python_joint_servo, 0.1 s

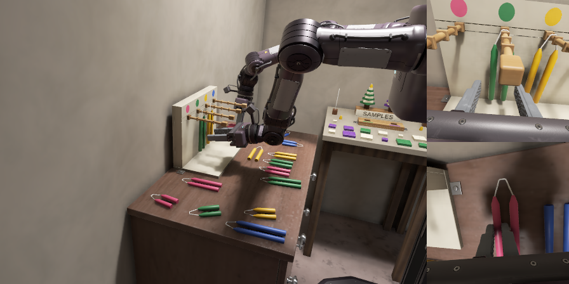R joints 90 25 -126 47 -50 33 -57, 651 -253 39, 6 24 -97, 1 -97 -24, 12. L joints 92 6 -141 87 -15 -72 -24, 652 39 104, 98 1 -20, 1 -100 0, 53. Torso joints 790. Base. Camera 301 953 501, 33 -86 -40, -93 -37 3
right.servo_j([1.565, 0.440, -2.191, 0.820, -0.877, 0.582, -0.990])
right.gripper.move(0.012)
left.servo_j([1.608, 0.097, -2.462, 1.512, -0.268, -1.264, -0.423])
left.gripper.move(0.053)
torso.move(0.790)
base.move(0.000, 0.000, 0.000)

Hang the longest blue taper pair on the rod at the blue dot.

right.servo_j([1.585, 0.632, -2.039, 1.139, -0.846, 0.377, -0.955])
right.gripper.move(0.000)
left.servo_j([1.645, 0.305, -2.344, 1.741, -0.409, -1.168, -0.453])
torso.move(0.789)
base.move(0.000, 0.000, 0.001)
